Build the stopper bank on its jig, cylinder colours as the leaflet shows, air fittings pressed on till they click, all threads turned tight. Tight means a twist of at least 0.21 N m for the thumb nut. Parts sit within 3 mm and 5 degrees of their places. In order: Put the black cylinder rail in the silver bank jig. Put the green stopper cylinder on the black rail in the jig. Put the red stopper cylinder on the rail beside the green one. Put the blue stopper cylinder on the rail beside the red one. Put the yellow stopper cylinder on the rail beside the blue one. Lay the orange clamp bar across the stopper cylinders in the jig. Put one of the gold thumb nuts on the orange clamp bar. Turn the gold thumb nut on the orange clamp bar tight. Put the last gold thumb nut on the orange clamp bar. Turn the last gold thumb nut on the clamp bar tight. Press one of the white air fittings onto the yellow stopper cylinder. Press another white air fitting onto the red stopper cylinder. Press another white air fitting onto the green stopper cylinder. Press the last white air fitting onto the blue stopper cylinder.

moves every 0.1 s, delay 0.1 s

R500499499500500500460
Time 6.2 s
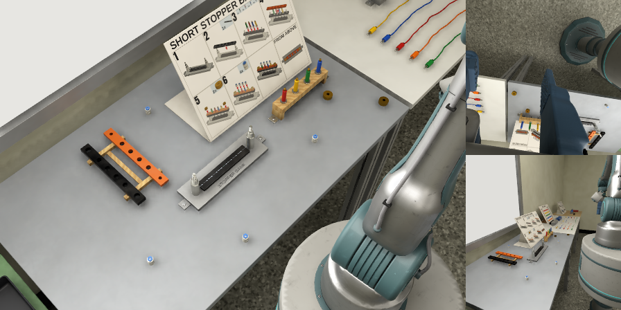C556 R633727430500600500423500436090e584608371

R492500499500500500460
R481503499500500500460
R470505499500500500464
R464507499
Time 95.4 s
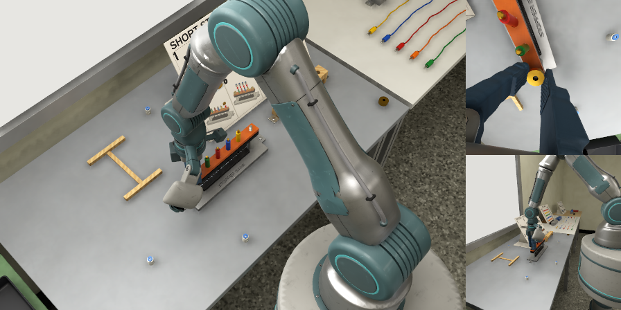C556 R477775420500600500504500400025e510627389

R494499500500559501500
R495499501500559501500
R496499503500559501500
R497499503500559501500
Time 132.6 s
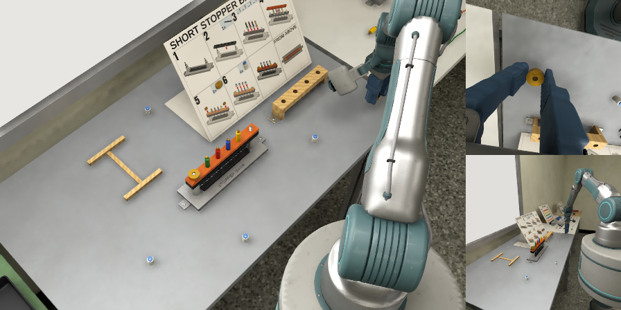C556 R594786492500600501428501430026e581654429

R451484475499458501500
R451485475499456501500
R451485475499455500500
R452485476499454500500
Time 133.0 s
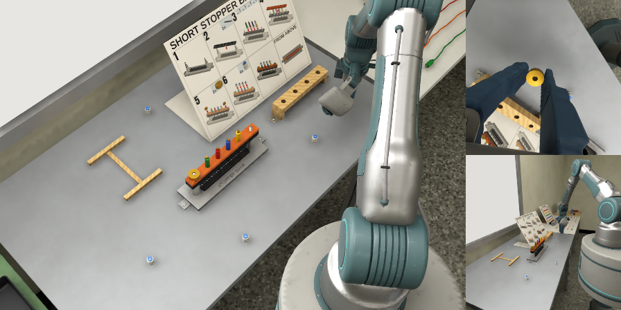C556 R573780482500600500483500401026e569643424

R453485476499454500500
R454486476499454501500
R453486476500454501500
R452485476500454500500
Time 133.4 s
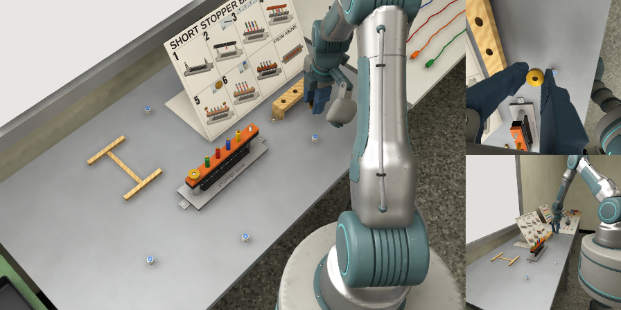C556 R552775473500600500550500413026e557635418

R451484475500455500500
R450485475499458500500
R451486476500461500500
R454488477500466500500
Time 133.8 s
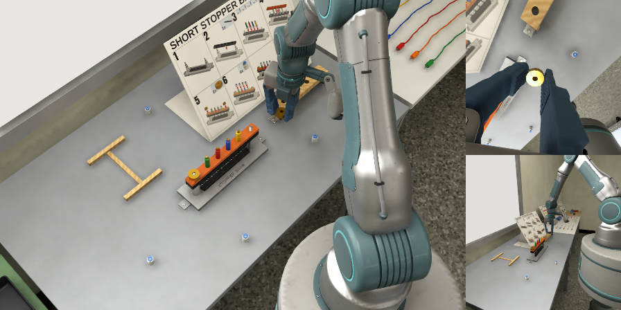C556 R531769463501600500592499461026e545628410

R459492478500472501500
R470498485500481501500
R483504491500489501500
R494504496
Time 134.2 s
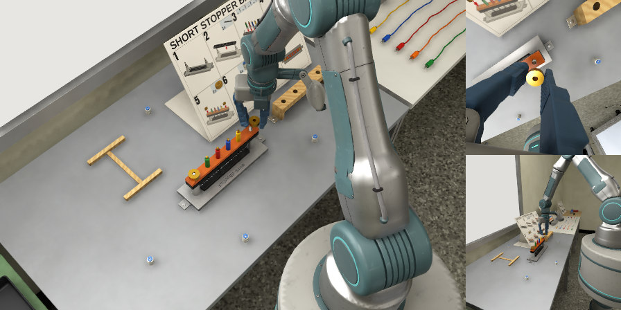C556 R516767455501600501600499497026e536625404

R499501498
hold
R500498499500500500500
R500499500
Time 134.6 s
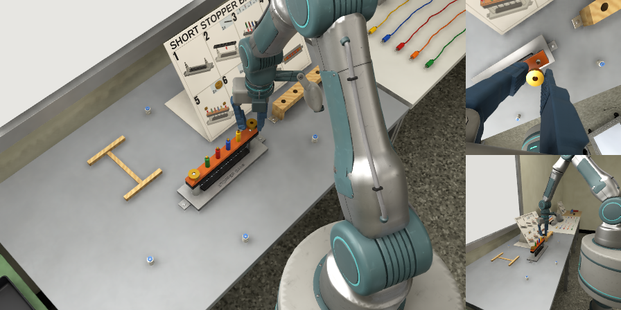C556 R515768455500600501600500499026e535626404

R500500502
R500502505
R499504507
R499505508500500500500
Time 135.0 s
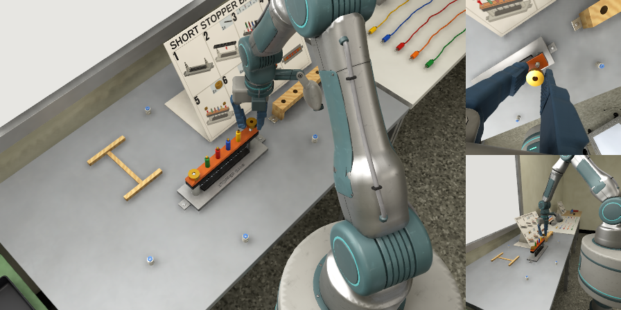C556 R515769457500600500600500499026e535627405

R500506505
R500506501
R500504499
R500502498
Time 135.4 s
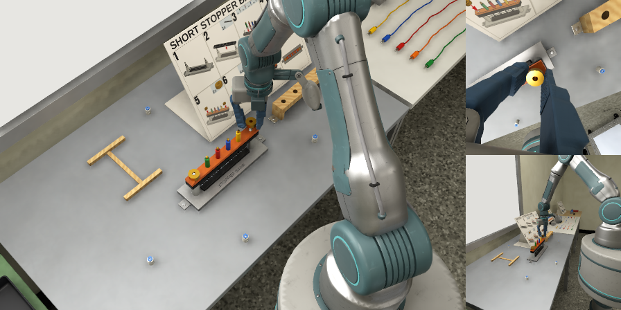C556 R515772459500600500600500499026e534630408

R500501498
R500502498
R500501499
hold
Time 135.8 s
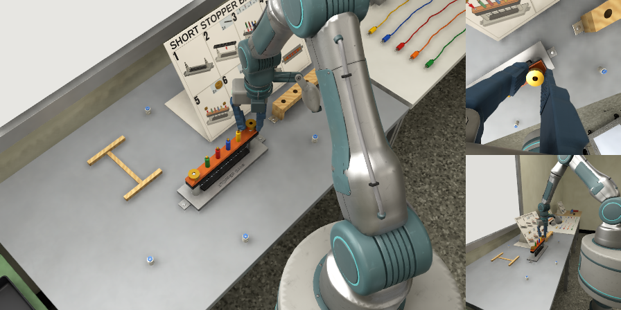C556 R515773459500600500600500499026e534630409

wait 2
R500500499
R500502499
R500503499
R500502498
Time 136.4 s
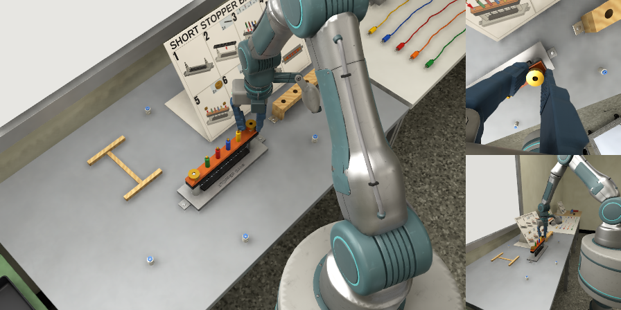C556 R515774459500600500600500499026e534631409

hold
hold
hold
hold
R499499497500514501500
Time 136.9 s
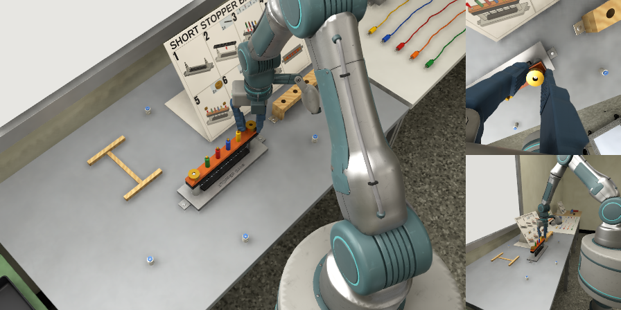C556 R515775459500600500600500499026e534632410

R498498495500531501500
R498498494500545501500
R497498493500554501500
R495498494500558501500
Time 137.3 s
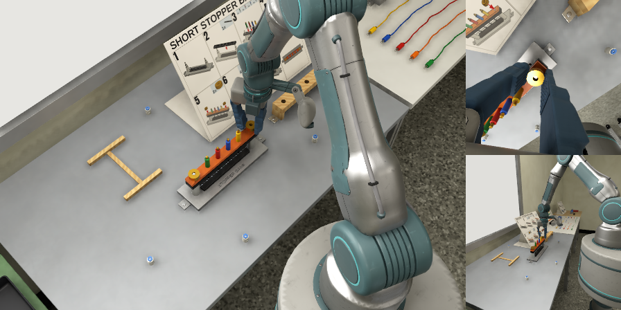C556 R514775458500600500592500460025e533631409

R494498494500559502500
R493498495500559502500
R493498496500559501500
R493498498500559501500
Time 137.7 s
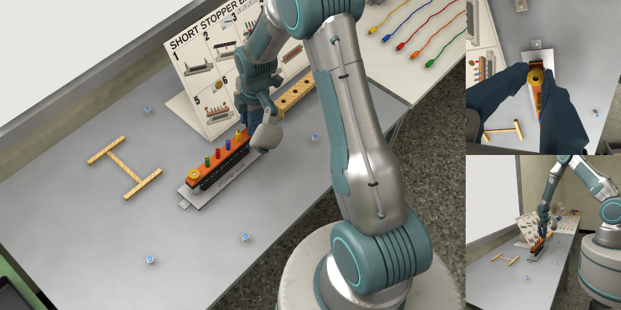C556 R513775456500600500528500404025e532631408

R493498499501559501500
R493498500501559501500
R493498502501558501500
R494498503501558501500
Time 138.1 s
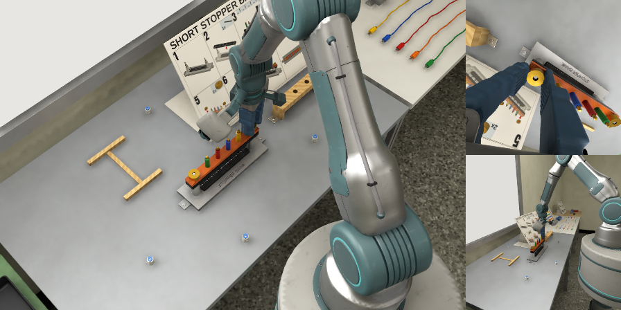C556 R510775456500600500444500417025e531631408

R495498504501559501500
R497498504501560501500
R498498505501559500500
R499498505501559500500
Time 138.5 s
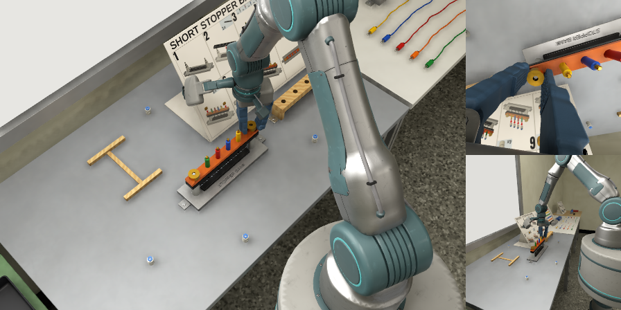C556 R508775458500600499401500490025e530633409

R501498504501559500500
R502498504501559500500
R503498503501559500500
R504498502500560500500
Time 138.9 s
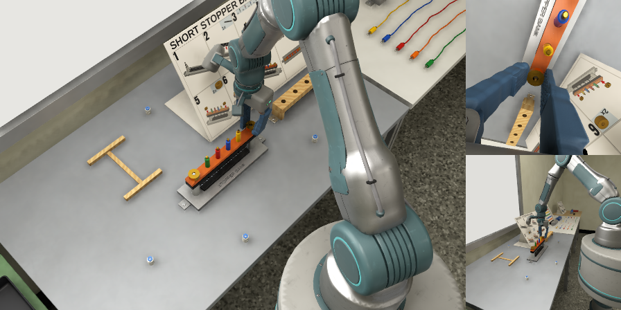C556 R509775461499600500428500570025e531633410

R504498501500560500500
R505498500500559499500
R505498498500558499500
R504498498500551500500
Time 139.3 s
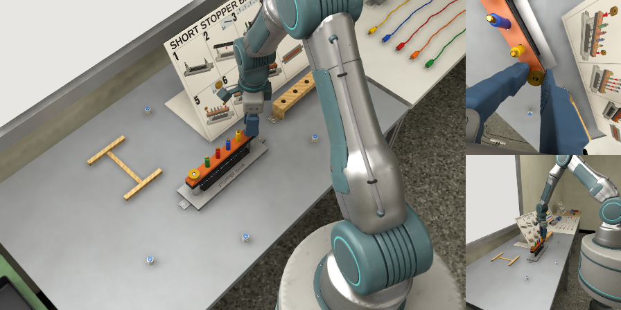C556 R512775462499600500508500600025e532633411

R503498497500541500500
R501498497500529500500
R500498498499519500500
R500498498499510500500
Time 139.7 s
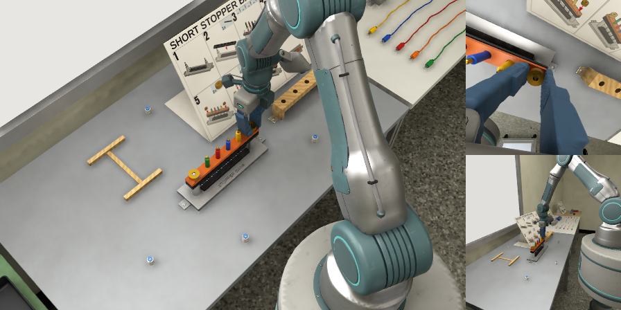C556 R513775461499600500565500576025e533633411

R499498499
hold
hold
R499498499500500500510
R499498499500500500507
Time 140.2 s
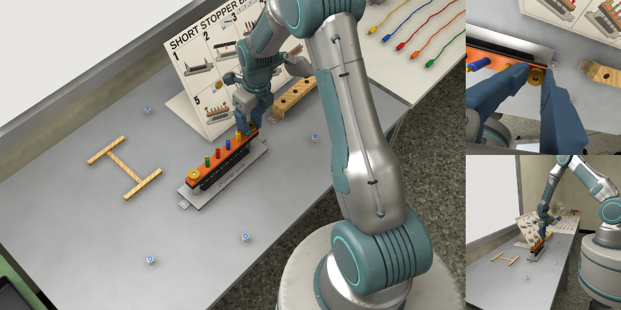C556 R514775461500600500571500570025e533633411

hold
hold
R499498499500492500500
R499497501500478500500
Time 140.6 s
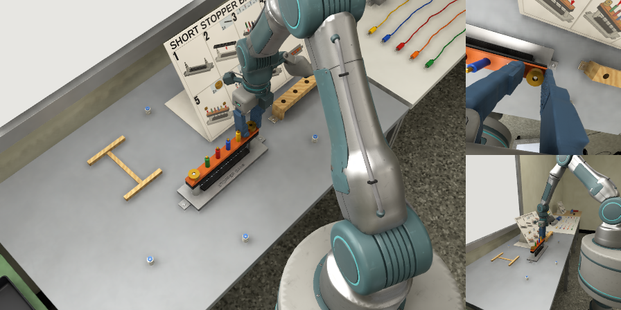C556 R514775461500600500571500570032e533633411

R497496502500462501500
R495497502500450501500
R493498501501443500500
R492499499501441500500
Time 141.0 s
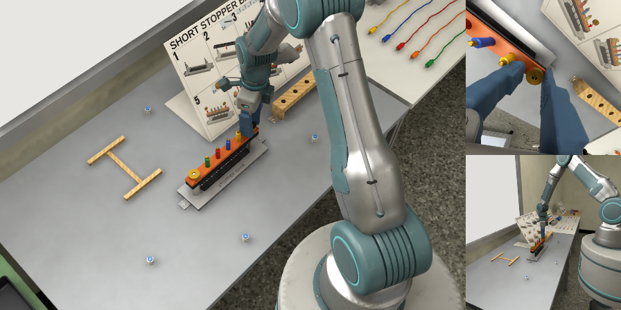C556 R512774462499600499528501596032e533633411

R492499497500441500500
R493499496500441500500
R494499494500441501500
R495498492500441501500
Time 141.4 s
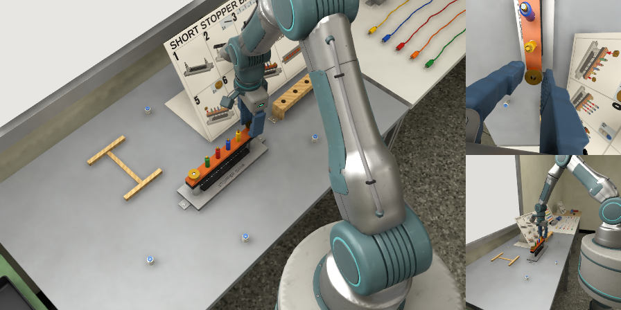C556 R509774462500600500444500583032e531634411

R496498491500441500500
R497498491501441500500
R500499491500441501500
R502499491500441500500
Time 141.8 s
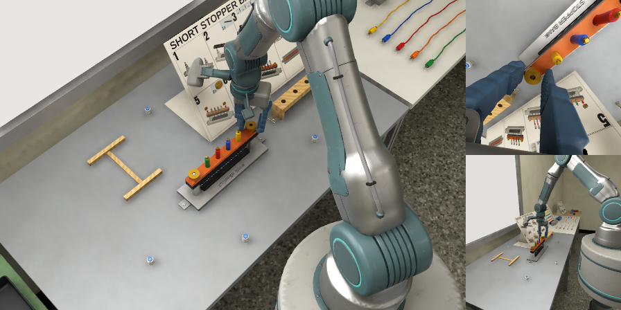C556 R507774459500600501400500509032e530632409

R504499492500441500500
R505499492500441500500
R506499494499442500500
R507498495500442499500
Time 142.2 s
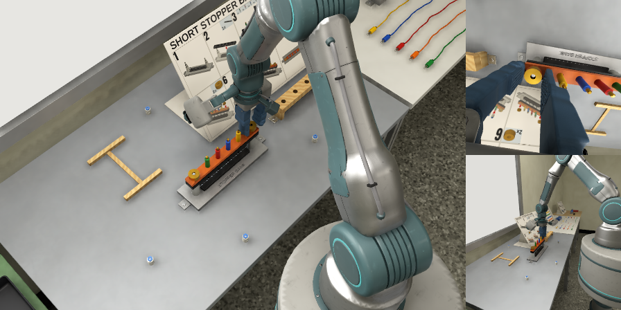C556 R509774456499600501429500429032e530631408

R508499496500441499500
R508499498500441500500
R508499501500441500500
R508498502500441499500
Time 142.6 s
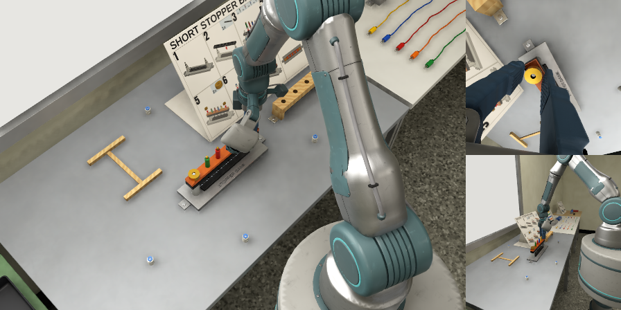C556 R512774455499600500509500400032e532630408

R507499503500441499500
R505499505500441500500
R504499505500445500500
R502499504501454499500
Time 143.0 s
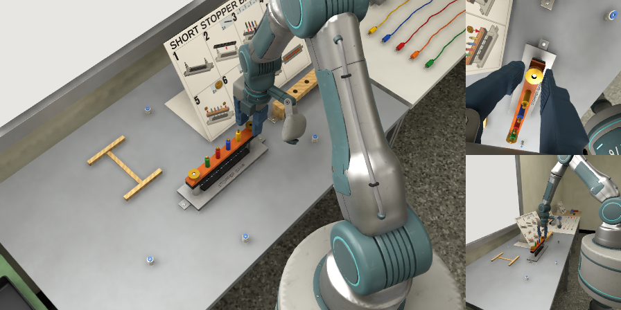C556 R514774457499600500582501443032e534631409

R501500503501465499500
R499500502501476500500
R499499501500487500483
R500499499500495500500
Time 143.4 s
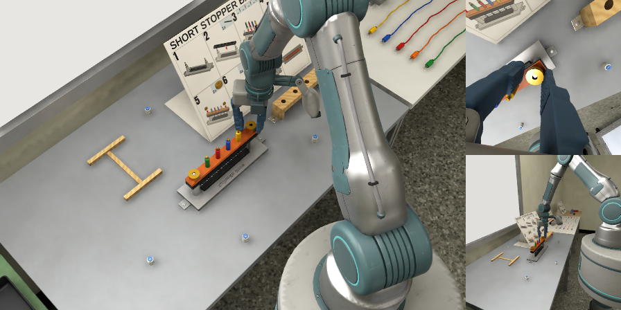C556 R515775459499600500600501495032e534631410

R500499499
hold
hold
hold
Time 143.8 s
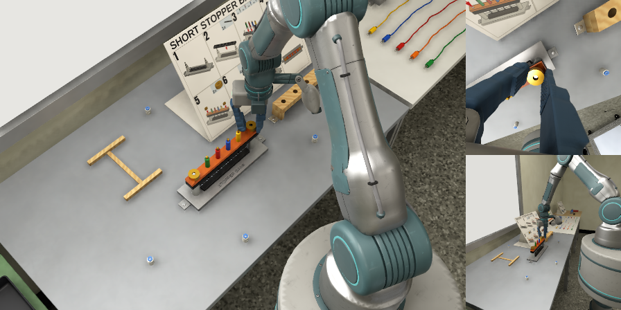C556 R515775459500600500600500500025e534632410

R500499498501508500500
R499499496501522500500
R498499494500538501500
R497499493500550501500
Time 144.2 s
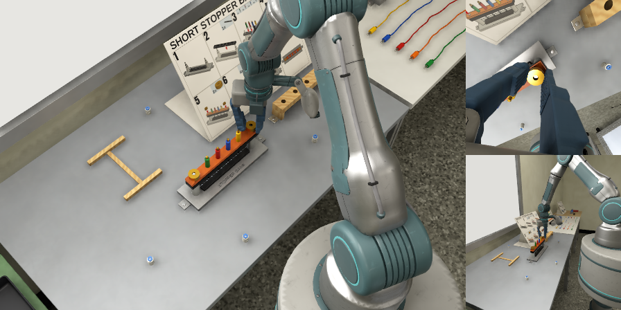C556 R515775458500600500599500485025e534631409

R496499493500556501500
R495499494500558501500
R494499495500559501500
R493499496500559502500
